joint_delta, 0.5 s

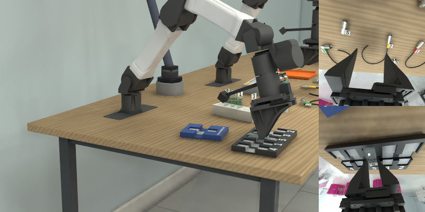R joints -5 39 75 48 93 -15, 530 -358 23, 32 -7 -95, -15 98 -13, 25. L joints 1 25 77 79 90 0, 397 294 111, 0 0 -100, 1 100 0, 75. Camera 1033 -1504 393, -57 79 -24, 81 58 0

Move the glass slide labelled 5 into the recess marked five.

R472487531468424498499
